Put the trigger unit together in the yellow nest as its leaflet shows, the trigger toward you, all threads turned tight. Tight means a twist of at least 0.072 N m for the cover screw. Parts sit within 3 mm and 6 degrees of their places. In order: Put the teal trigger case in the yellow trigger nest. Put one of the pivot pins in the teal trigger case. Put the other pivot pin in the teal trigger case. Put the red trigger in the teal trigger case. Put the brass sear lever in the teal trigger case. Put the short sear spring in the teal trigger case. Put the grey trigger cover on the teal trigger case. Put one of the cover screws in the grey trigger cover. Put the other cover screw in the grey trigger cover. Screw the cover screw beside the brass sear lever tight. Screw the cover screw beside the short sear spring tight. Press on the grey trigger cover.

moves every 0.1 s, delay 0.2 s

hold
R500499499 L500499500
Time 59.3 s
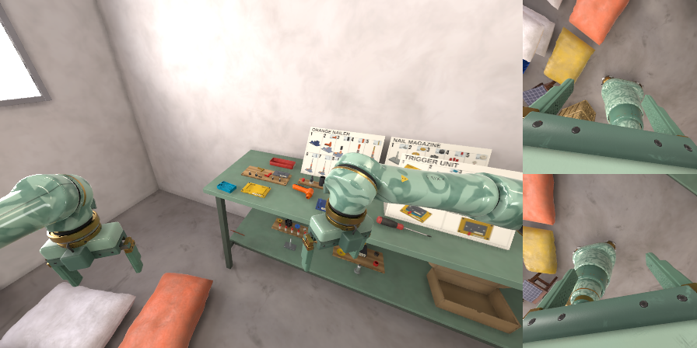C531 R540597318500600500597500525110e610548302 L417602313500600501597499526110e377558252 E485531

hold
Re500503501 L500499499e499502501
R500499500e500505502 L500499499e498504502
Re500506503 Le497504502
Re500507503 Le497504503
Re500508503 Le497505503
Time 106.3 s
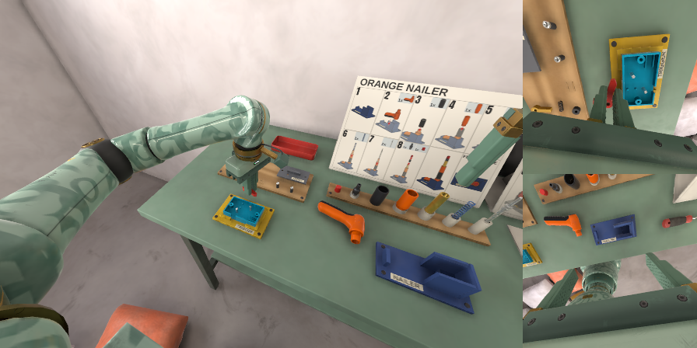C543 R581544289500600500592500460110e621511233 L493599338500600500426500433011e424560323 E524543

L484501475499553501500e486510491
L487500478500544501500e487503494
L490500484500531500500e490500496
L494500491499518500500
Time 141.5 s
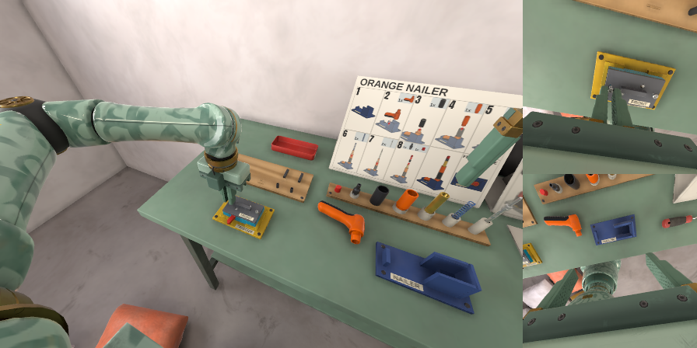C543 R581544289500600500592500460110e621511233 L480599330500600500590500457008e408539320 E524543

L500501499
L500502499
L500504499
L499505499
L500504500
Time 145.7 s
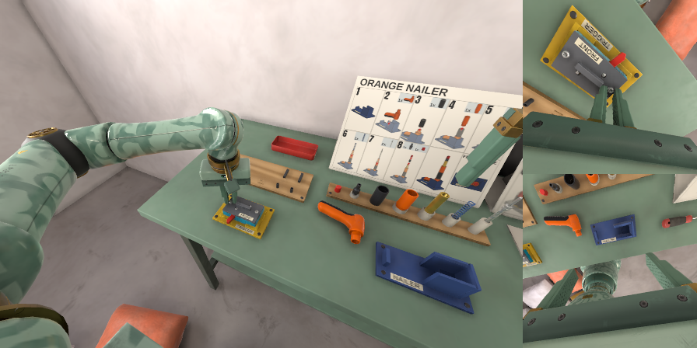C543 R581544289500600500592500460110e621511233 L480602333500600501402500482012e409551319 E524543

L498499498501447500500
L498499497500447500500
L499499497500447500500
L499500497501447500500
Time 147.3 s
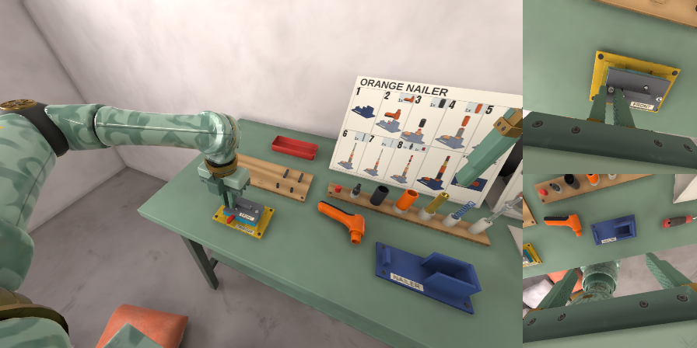C543 R581544289500600500592500460110e621511233 L480602330500600501591500457012e408540320 E524543

L498500502500548500500
L498500503500552501497
L498500503500553501505
L499500503500553500500
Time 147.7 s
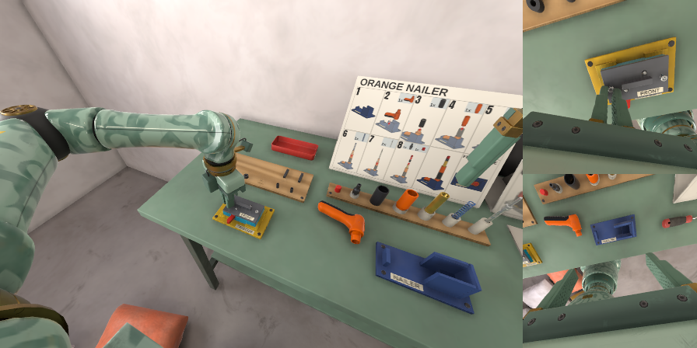C543 R581544289500600500592500460110e621511233 L479602330501600501555500416008e407542319 E524543

L500500503500553500500
L501500503500553500500
L501500502500553500500
L502500502500553500500
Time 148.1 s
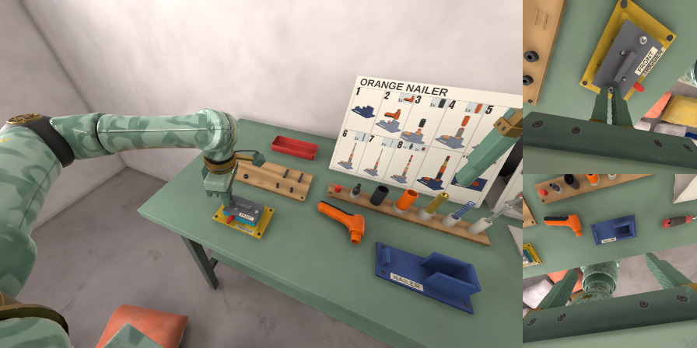C543 R581544289500600500592500460110e621511233 L479602332500600500477500403008e407546319 E524543

L502499502500553500500
L503500501500553500500
L503500500500553500500
L503500499499553500500
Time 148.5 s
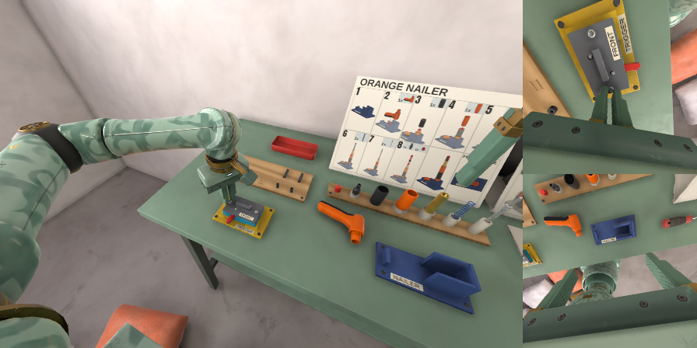C543 R581544289500600500592500460110e621511233 L480602333500600500413500451008e408549319 E524543

L503500499499549500500
L502500499500530500500
hold
hold
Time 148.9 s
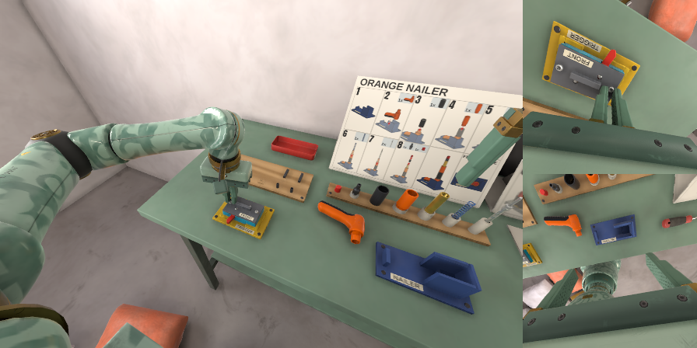C543 R581544289500600500592500460110e621511233 L481602333499600500404499528008e410553319 E524543

hold
L499499500500488500510
L498499500500475500504
L498499500501462500500
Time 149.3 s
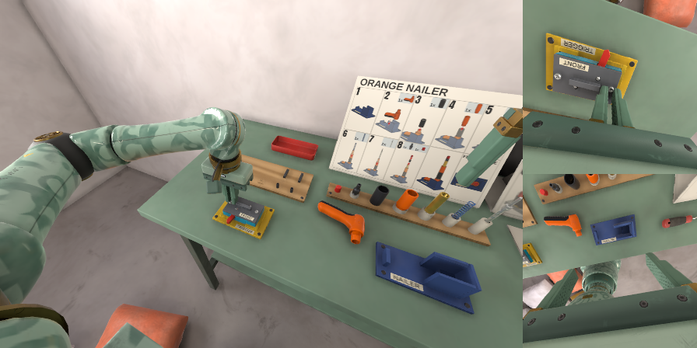C543 R581544289500600500592500460110e621511233 L481602333499600500407499536008e410554319 E524543

L498500499501452500500
L497500498500448499500
L497499498500447499500
L498499498501446500500
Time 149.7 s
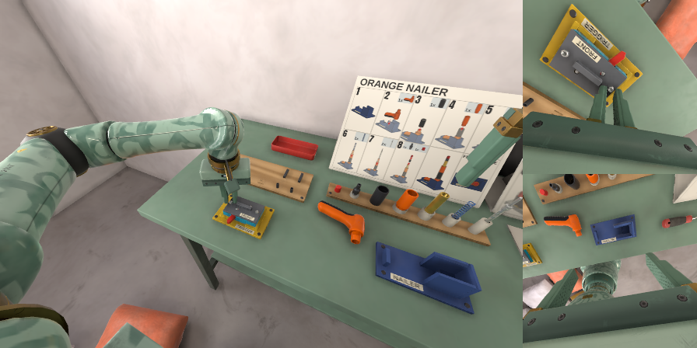C543 R581544289500600500592500460110e621511233 L480602333499600501402500482012e409551319 E524543

L498499498501447501500
L498499497500448500500
L499499497500447500500
L500499497500447500500
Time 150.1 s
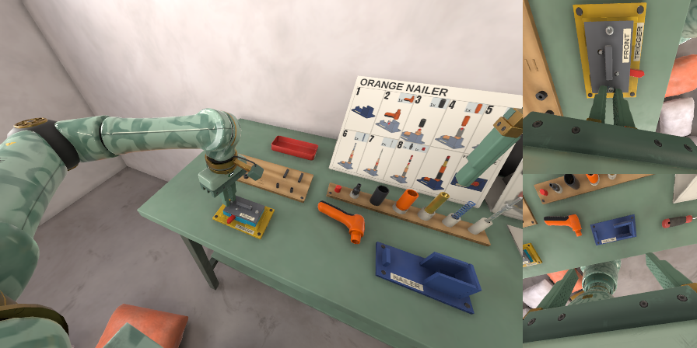C543 R581544289500600500592500460110e621511233 L479602332500600501446501416012e408547319 E524543

L500499496500447500500
L500500496500447500500
L501500497501447500500
L502499498501447500500
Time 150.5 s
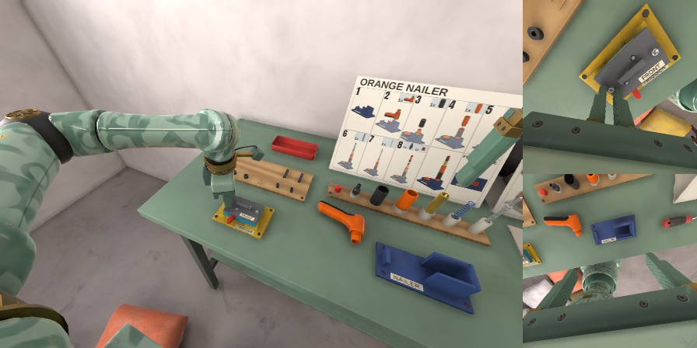C543 R581544289500600500592500460110e621511233 L479602331500600500524500403012e407543319 E524543

L502499498500451500500
L501499498500470500500
hold
L500500499
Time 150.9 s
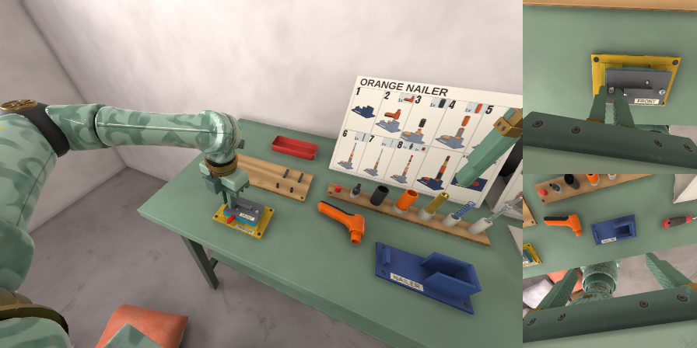C543 R581544289500600500592500460110e621511233 L480602330500600501586501449012e408540320 E524543

L500500500500500500500
hold
L500500500500502500495
L499499500500512500500
L498499500500524500500
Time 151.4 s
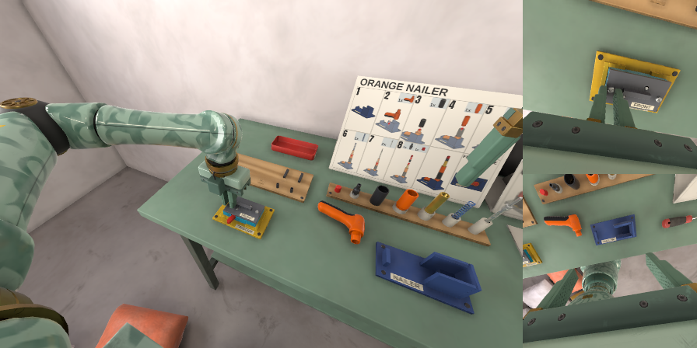C543 R581544289500600500592500460110e621511233 L480602330500600501591501458012e408539320 E524543

L498499500500537500500
L498499501499548500497
L498500502499553500505
L499500503500553500500
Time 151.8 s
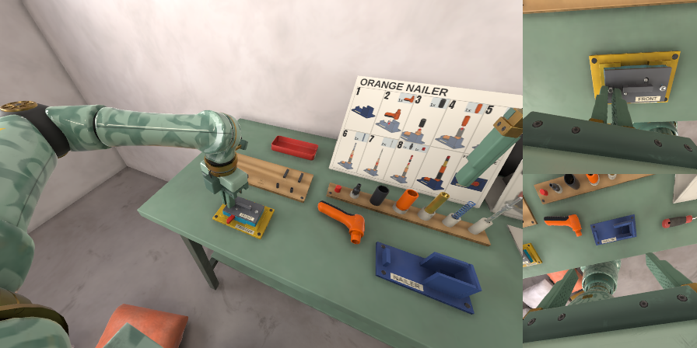C543 R581544289500600500592500460110e621511233 L480602330500600501570501429008e408541320 E524543

L499499503500553500500
L500499502500552500500
L500500502500552500500
L501500502500553500500
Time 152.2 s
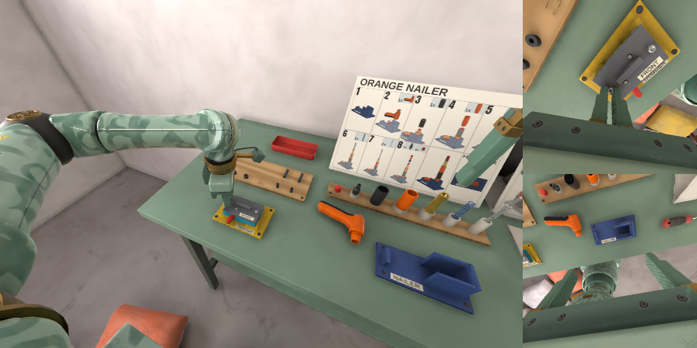C543 R581544289500600500592500460110e621511233 L479602331500600500496500400008e407545319 E524543

L502500502500553500500
L502500502500553500500
L502500501499553500500
L503500501500552500500
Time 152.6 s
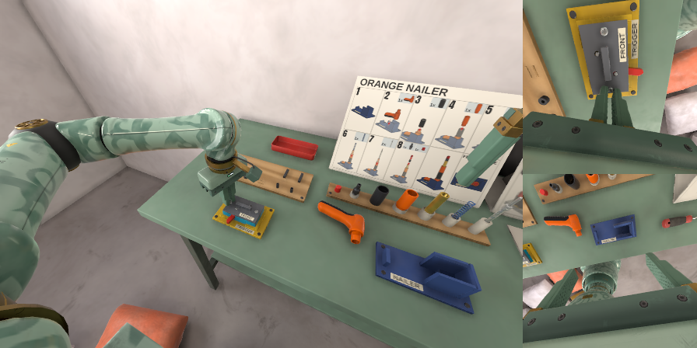C543 R581544289500600500592500460110e621511233 L480602333500600500424500434008e408548319 E524543

L503500500500552500500e505513500
L503500499500549500500
L502500499500531499500
hold
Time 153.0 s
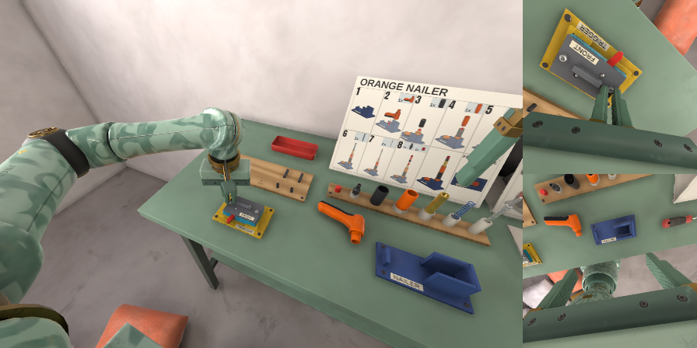C543 R581544289500600500592500460110e621511233 L481602333499600500400499510008e410553319 E524543

L500500500500501500500
hold
L500500500500498500510
L499500500500488500504
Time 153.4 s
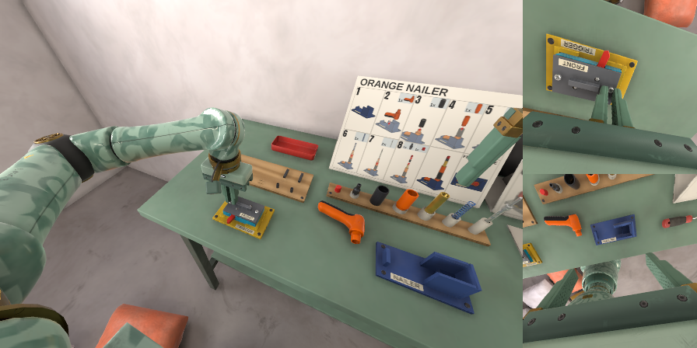C543 R581544289500600500592500460110e621511233 L481602333500600500407500536008e410555319 E524543

L499499500501476500500
L498499500501462500500
L497499499500452500500
L497499499500448500500
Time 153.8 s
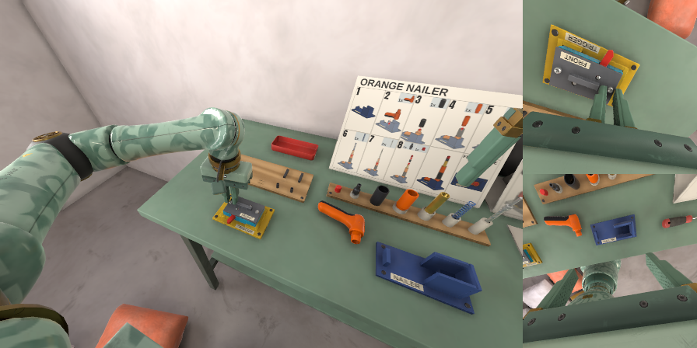C543 R581544289500600500592500460110e621511233 L481602333500600500402500518012e410553319 E524543

L498499498501447500500
L498499498501447500500
L498499498500447500500
L498500497500447500500
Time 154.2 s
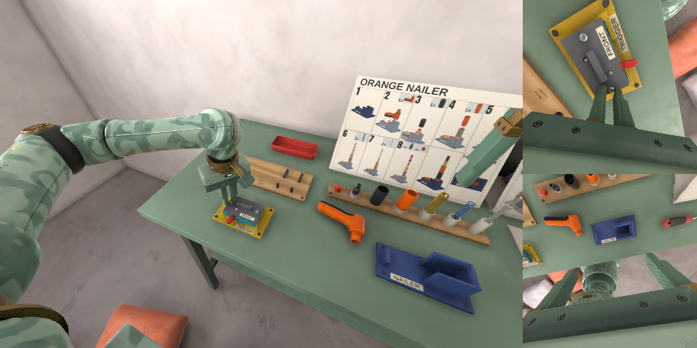C543 R581544289500600500592500460110e621511233 L480602333500600500417500444012e408549319 E524543

L499500497501447500500
L500499497501448500500
L500499496500447500500
L500499496500447500500
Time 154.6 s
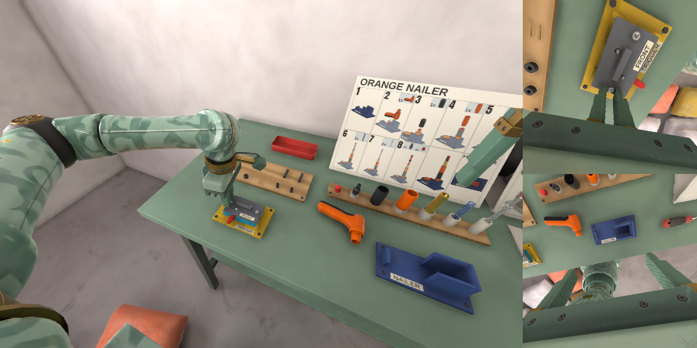C543 R581544289500600500592500460110e621511233 L479602332500600501484501401012e408545319 E524543

L501499497500448500500
L502499498500447500500
L502499498501450500500
L501499498501470500500
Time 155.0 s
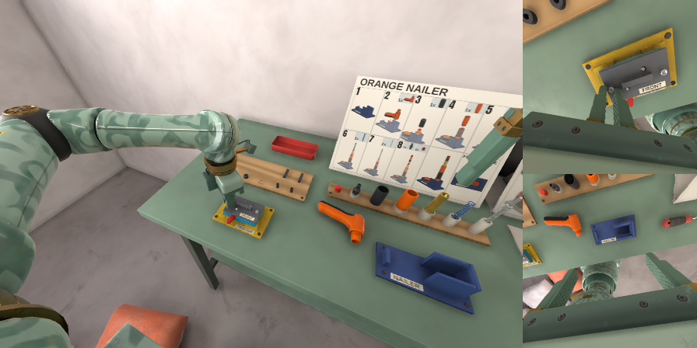C543 R581544289500600500592500460110e621511233 L479602330500600500561500420012e408542320 E524543

L500500499500490499500
hold
hold
L500499500500512500495
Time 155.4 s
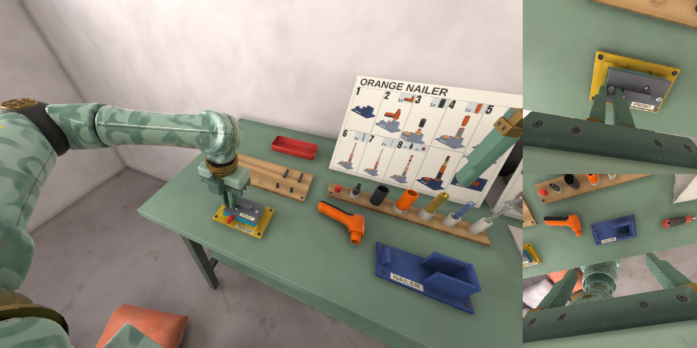C543 R581544289500600500592500460110e621511233 L480602330500600501591500458012e408540320 E524543

L499499500500526500500
L498499501500538500500
L498499502500548500500
L498499502500552501497
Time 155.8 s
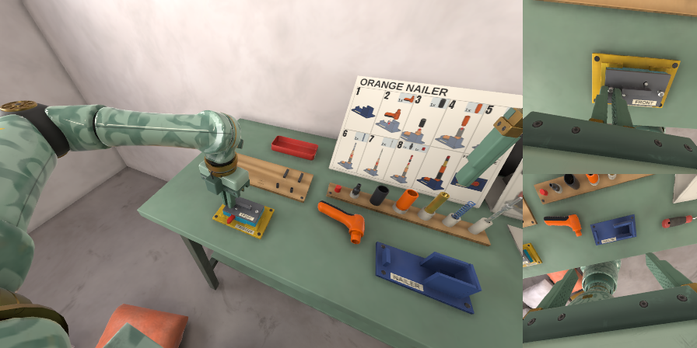C543 R581544289500600500592500460110e621511233 L480602330500600501581500441009e408541320 E524543

L499500502500553501504
L500500502500553500500
L500499502499553500500
L500500502499553500500
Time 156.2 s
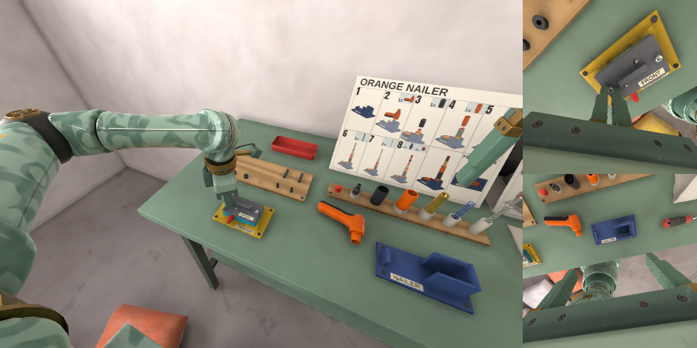C543 R581544289500600500592500460110e621511233 L479602331500600500517500401008e407544319 E524543

L501500502500553500500
L502499502500553500500
L502500502500553500500
L502500501500553500500
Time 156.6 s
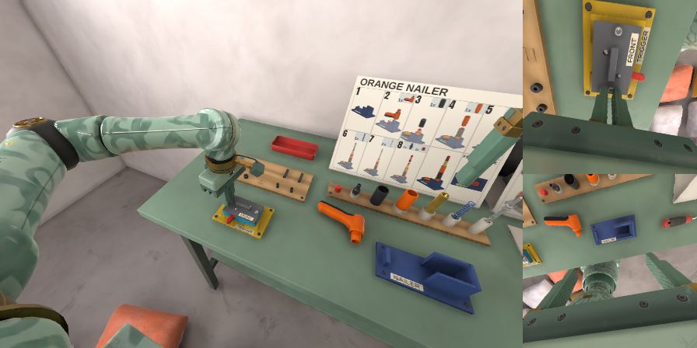C543 R581544289500600500592500460110e621511233 L479602332500600500440500420008e408548319 E524543

L503500500500553500500
L503500499499553500500
L503500499499549500500
L502500499500530499500
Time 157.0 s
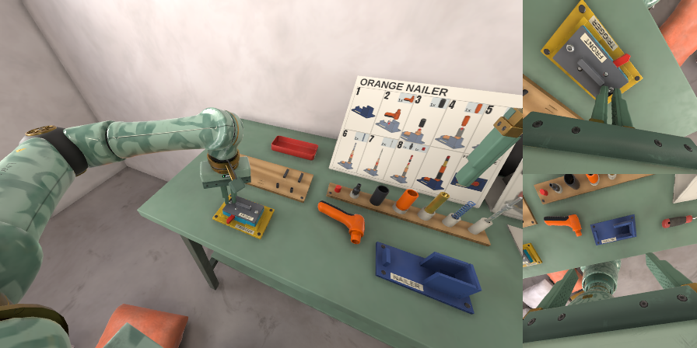C543 R581544289500600500592500460110e621511233 L481602333499600501401499490008e409551319 E524543

L500499500500510499500
hold
hold
L499500500501488500510
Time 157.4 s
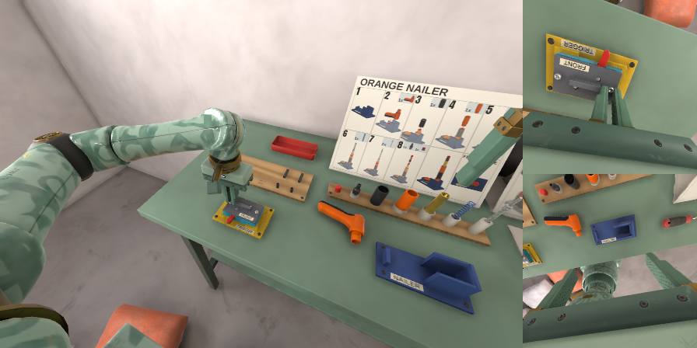C543 R581544289500600500592500460110e621511233 L481602333500600500407500537008e410554319 E524543

L499500500501475500504
L498499499500462500500
L498499499500451500500
L497499499500448500500
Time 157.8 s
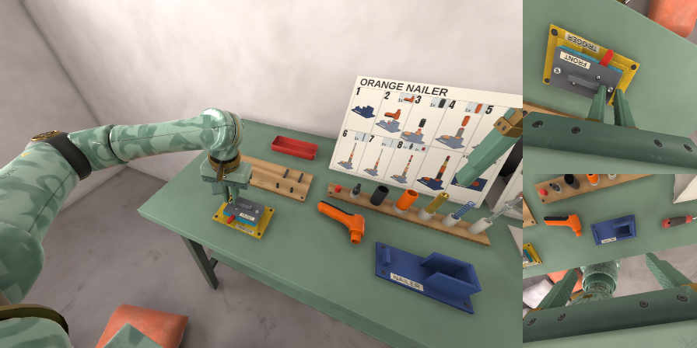C543 R581544289500600500592500460110e621511233 L481602333500600501402500519012e410553319 E524543

L497499499500448500500
L498499498501447500500
L498499497501447500500
L498499497500447500500
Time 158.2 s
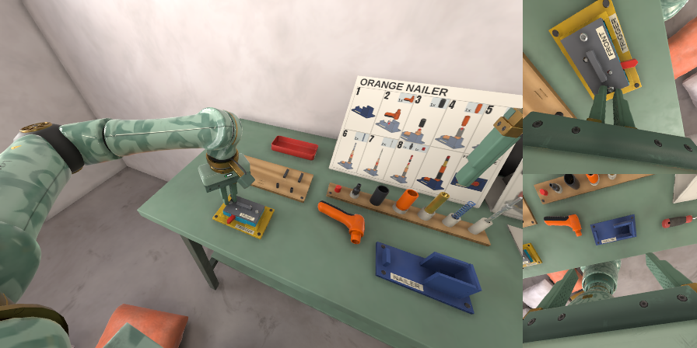C543 R581544289500600500592500460110e621511233 L480602333500600500417500445012e408549319 E524543

L499500497500447500500
L500500497500447500500
L500499497500447500500
L501499497500448500500
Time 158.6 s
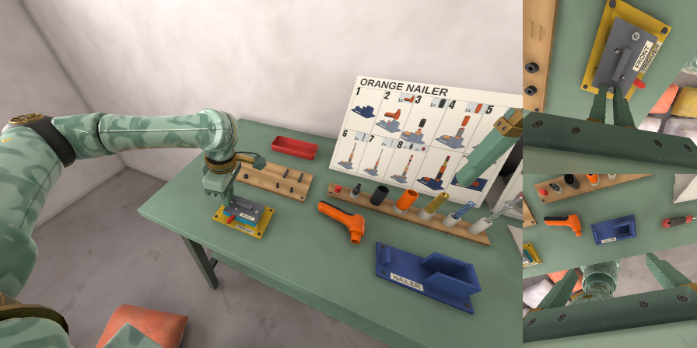C543 R581544289500600500592500460110e621511233 L479602332500600500484500401012e408545319 E524543

L501499497501447500500
L502499497501447500500
L502499497500451500500
L501499499500470500500
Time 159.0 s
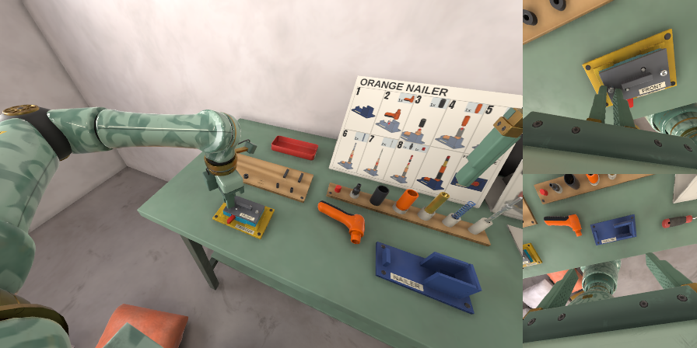C543 R581544289500600500592500460110e621511233 L480602331500600501561501421012e408541320 E524543

L500499500500490500500
L500500499
L500500499
hold
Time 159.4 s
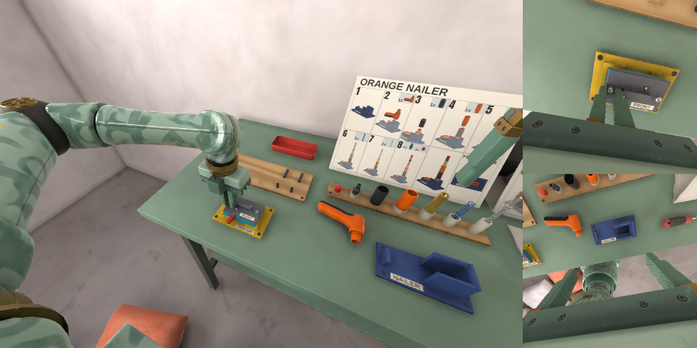C543 R581544289500600500592500460110e621511233 L480602330500600501591501457012e408539320 E524543

hold
L499499500500511500495
L498499500500525500500
L498500501500538500500
L498500502500548500500
